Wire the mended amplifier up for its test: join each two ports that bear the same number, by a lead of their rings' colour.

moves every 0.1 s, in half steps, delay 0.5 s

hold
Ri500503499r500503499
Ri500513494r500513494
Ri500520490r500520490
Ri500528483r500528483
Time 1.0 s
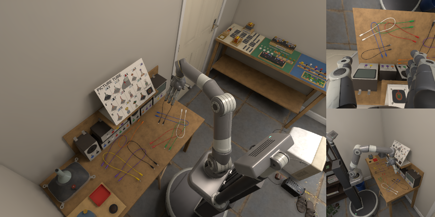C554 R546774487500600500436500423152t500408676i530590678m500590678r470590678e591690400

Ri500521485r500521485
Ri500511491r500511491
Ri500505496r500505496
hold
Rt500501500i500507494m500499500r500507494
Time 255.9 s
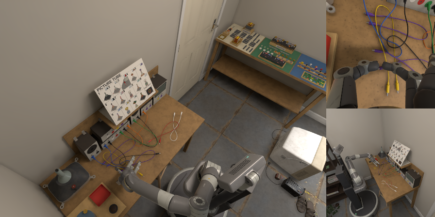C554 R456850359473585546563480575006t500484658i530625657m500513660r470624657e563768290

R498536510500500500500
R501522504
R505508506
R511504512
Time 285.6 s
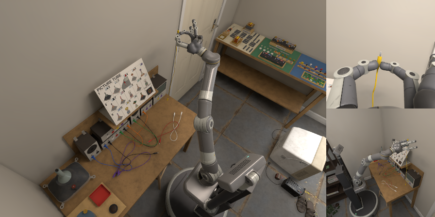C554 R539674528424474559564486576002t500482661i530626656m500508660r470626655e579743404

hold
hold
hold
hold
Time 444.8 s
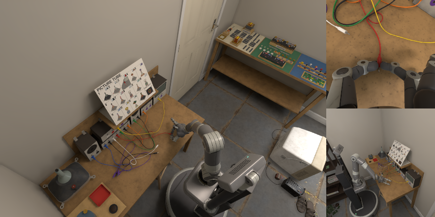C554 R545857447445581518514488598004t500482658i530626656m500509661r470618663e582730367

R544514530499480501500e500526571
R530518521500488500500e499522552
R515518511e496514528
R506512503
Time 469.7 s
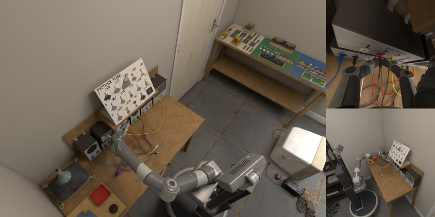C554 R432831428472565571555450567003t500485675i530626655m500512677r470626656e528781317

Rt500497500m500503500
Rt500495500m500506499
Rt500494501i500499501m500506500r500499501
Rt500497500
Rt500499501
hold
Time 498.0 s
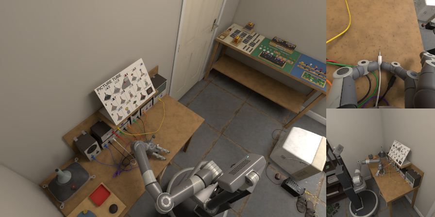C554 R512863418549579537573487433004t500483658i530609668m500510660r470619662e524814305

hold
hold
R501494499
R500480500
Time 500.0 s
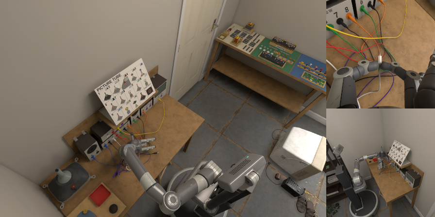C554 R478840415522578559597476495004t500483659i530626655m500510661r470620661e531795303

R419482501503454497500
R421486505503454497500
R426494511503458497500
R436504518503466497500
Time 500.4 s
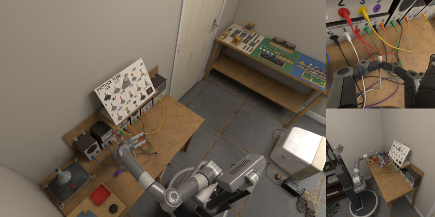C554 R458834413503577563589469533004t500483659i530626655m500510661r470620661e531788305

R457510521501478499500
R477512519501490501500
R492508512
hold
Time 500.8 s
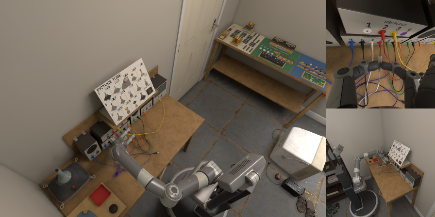C554 R440830412484576563571464561004t500483659i530626655m500510661r470620661e531783311

hold
hold
R497500503
R493500507
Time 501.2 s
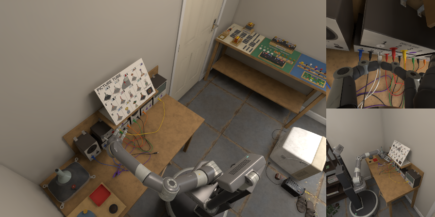C554 R429831416475575561559462571004t500483659i530626655m500510661r470620661e528781318

R493502510
R491500508
R491500508
R493500510
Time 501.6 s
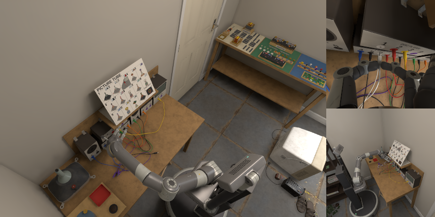C554 R429832416474575561559462571004t500483659i530626655m500510661r470620661e528781318

R493500507
R496500504
R497500503
hold
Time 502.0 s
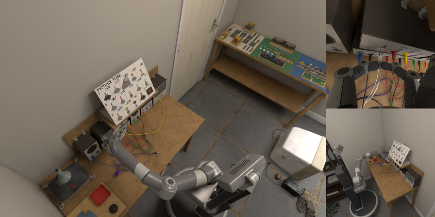C554 R427832418475575561559462571004t500483659i530626655m500510661r470620661e526782320

hold
R494500505
R491500508
R493500510
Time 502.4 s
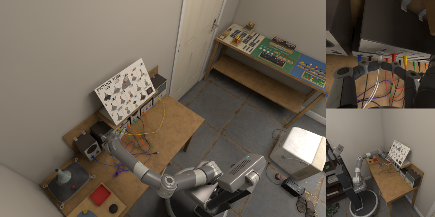C554 R426832419475575561559462571004t500483659i530626655m500510661r470620661e525783322

R494502508
hold
hold
R494500505
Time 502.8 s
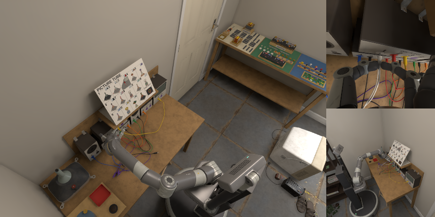C554 R425832420475575561559462571004t500483659i530626655m500510661r470620661e525783322

hold
hold
R494502508
R493502510
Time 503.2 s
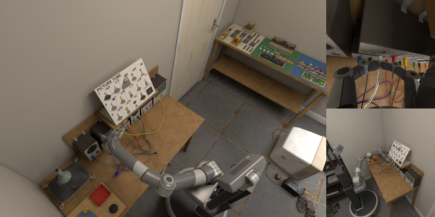C554 R425832420475575561559463571004t500483659i530626655m500510661r470620661e524783323

hold
R495500507
hold
hold
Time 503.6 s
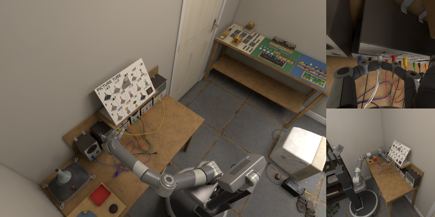C554 R424832420475575561559463571004t500483659i530626655m500510661r470620661e524783324

R494498508
R493498510
R491498511
hold
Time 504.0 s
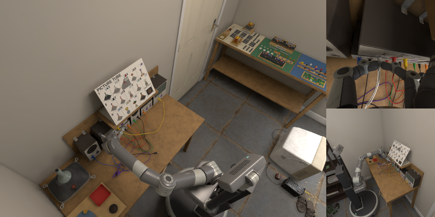C554 R424832421475575561559463571004t500483659i530626655m500510661r470620661e523784325

R497500506
hold
hold
R500500503t500509495m500486492r500502498
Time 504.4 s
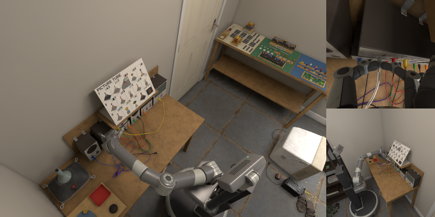C554 R423832422475575561559462572004t500483659i530626655m500510661r470620661e523784325

R499500501t500500499m500499500r500501500
R500500500t500498500m500501500r500500501
R499502499t500497500m500503500
Rt500496500m500505500
R503500497t500492500m500511500r500502499
R512498492t500496499i500499501r500504496
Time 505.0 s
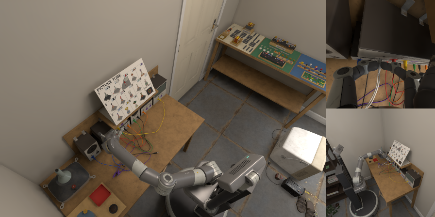C554 R423832422475575561559462571004t500483659i530626655m500510661r470620661e523784326

R521494481m500506499r500505496
R532490470498498504500i500499501e527482456
R537484466495498510500r500502498e540470449
R525470477490498525500r500501499
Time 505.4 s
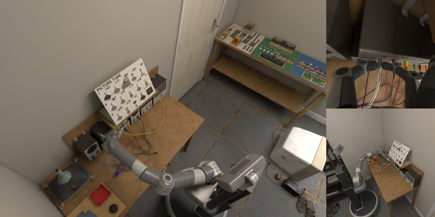C554 R422832422475575561559462571010t500480659i530626655m500513661r470619662e523784326

R509462492487496539500
R504464499489496535500t500501500
R501474499492498527500
R499488499495498515500
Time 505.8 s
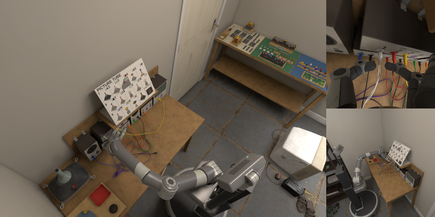C554 R428831417472575560559465572021t500476658i530625656m500521660r470624658e527782320

hold
R500498500
hold
hold
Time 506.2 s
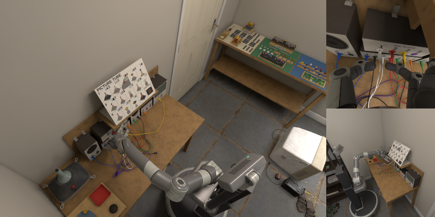C554 R430823414453571552563486576021t500477658i530625656m500521660r470625657e537769315

hold
Rt500497503m500503503
Rt500483514m500517513
Rt500460521m500542520
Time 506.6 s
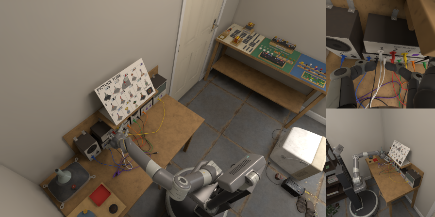C554 R429822414449569551563490577020t500477658i530625656m500521660r470625657e540765316

Rt500444516m500556515
Rt500446505m500550504
Rt500467499m500531498
Rt500482496
Rm500504499
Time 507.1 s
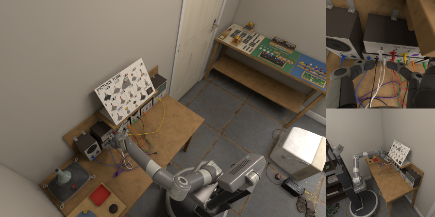C554 R429822414449569551563490577039t500469666i530625656m500531669r470625657e540765315

hold
Rt500502498m500499499
Rt500513504m500484505
Rt500534509m500477506
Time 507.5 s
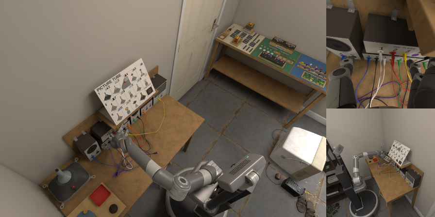C554 R429822414449569551563490577149t500414678i530625656m500586679r470625657e540765315

Rt500536509m500476506
Rt500529505m500476504
Rt500518501m500476502
Rt500512500m500476501
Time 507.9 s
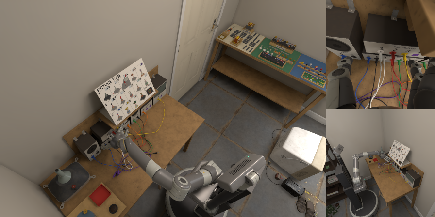C554 R429822414449569551563490577152t500410676i530625656m500589678r470625657e540765315

Rt500511498m500480499
Rt500513497m500485498
Rt500514496m500490497
Rt500515495m500492497
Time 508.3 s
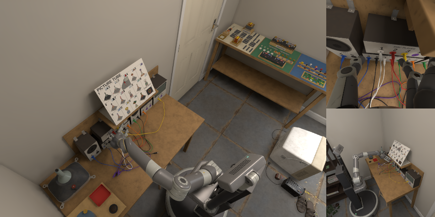C554 R429822414449569551563490577092t500445685i530625656m500560685r470625657e540765315

Rt500514494m500493497
Rt500511495m500493497
R499502501t500508496m500491496
R496506504
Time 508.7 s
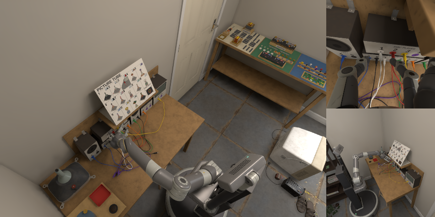C554 R429822414449569551563490577054t500458683i530625656m500535684r470625657e540765315

R490512509
R485520516t500501500
R484528521
R484530518
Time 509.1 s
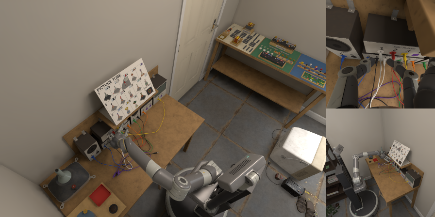C554 R429822414449569551563490577032t500472678i530625656m500527681r470625657e540765315

R490526512
R497520506
R501510501
hold
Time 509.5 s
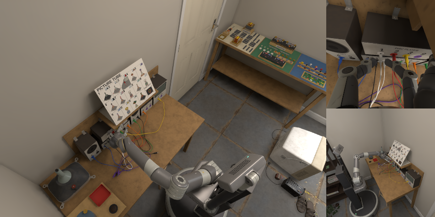C554 R427826417450570551563490577021t500476676i530625656m500521678r470625657e537767317

hold
hold
R501500501t500505500m500495500
hold
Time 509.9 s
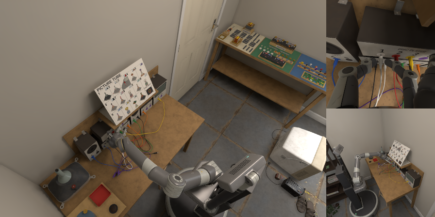C554 R425831419449569551563490577021t500476676i530625656m500521678r470625657e534769320

R501500501t500505500m500495500
Rt500505500m500495500
Rt500505500m500495500
Rt500502500m500495500
Rt500512495i500496503m500480491r500497503
Rt500525486i500493506m500461476r500493506
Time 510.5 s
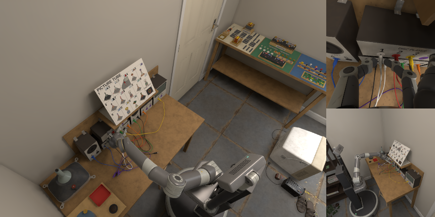C554 R425831419449569551563490577015t500479676i530625656m500518678r470625657e534769320

Rt500536478i500493506m500450462r500493506
Ri500492506m500451463r500492506
Ri500492506m500450463r500492506
Rt500534480i500492506r500492506
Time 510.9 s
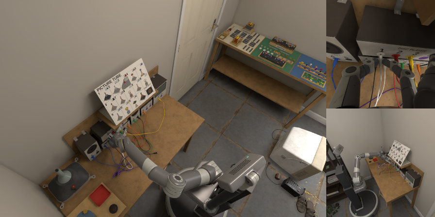C554 R425831419449569551563490577008t500483676i530625656m500515679r470625657e534769320

Ri500492505r500492505
Ri500492505r500492505
Ri500492505r500492505
Ri500492505r500492505
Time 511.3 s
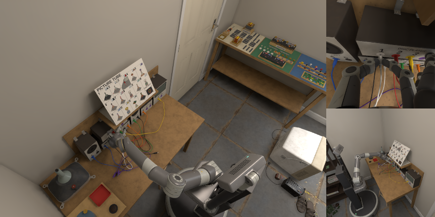C554 R425831419449569551563490577004t500485675i530619662m500512677r470618662e534769320

hold
Ri500511492r500512492
Ri500520485r500519487
Ri500520485r500517487
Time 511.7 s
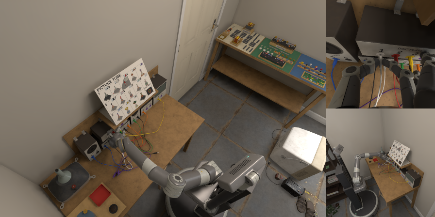C554 R425831419449569551563490577004t500485675i530610668m500512677r470609669e534770320

Ri500517485r500513489
Ri500505495
Ri500500499
Ri500498502
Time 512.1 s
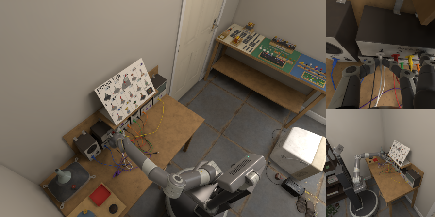C554 R425831419450569552564490576004t500485675i530608670m500512677r470605672e534770319

hold
hold
hold
R496498504
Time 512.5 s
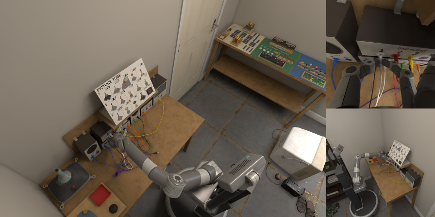C554 R425831419449569551563490577004t500485675i530628654m500512677r470625657e534770320

R494496508
R491496511
R490496512
hold
R491498511
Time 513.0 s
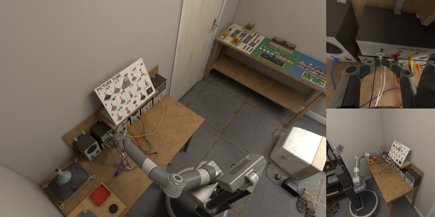C554 R425831419449569551563490577004t500485675i530625657m500512677r470626656e534769320

hold
hold
R490496512
R488494514
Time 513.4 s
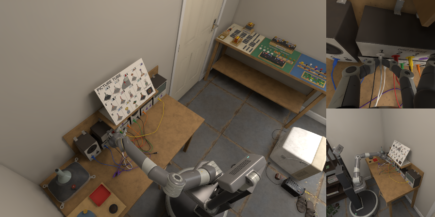C554 R425831420450570551563490577003t500486674i530625657m500512677r470626656e534770321

hold
R488496514
hold
hold
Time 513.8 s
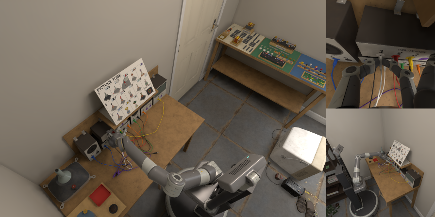C554 R425831420450570551563490577003t500486674i530625657m500513677r470626656e533770321

R491510511
R490510512i500502498
R488510511i500505495
hold
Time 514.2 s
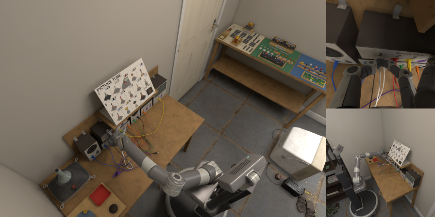C554 R424829421449570551563490577000t500492672i530625656m500507675r470626656e533770322

R491510511
Ri500501499
R499502501500500500500i500499501
Ri500496504
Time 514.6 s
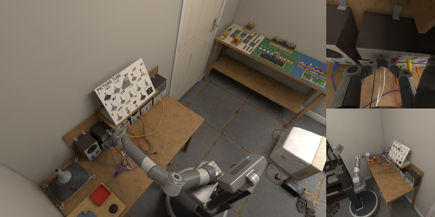C554 R423829421449569551564490576000t500492671i530626656m500507675r470626656e532770322

R497504503i500496504
Ri500496504
Ri500493506
Rt500517491i500497503m500463475r500499501
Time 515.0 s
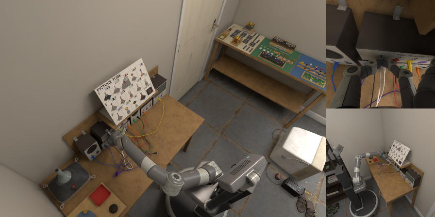C554 R423829421449569551564490577000t500493671i530631651m500508676r470626656e532770322

R499506501499500499500t500483505i500497503m500514503
R501510499497502497500t500482504i500496504m500515503
R506512497496504496500i500497503m500515503
R507510496496504496500t500489502i500499501
R507506496496504496500t500496501i500499500m500503500
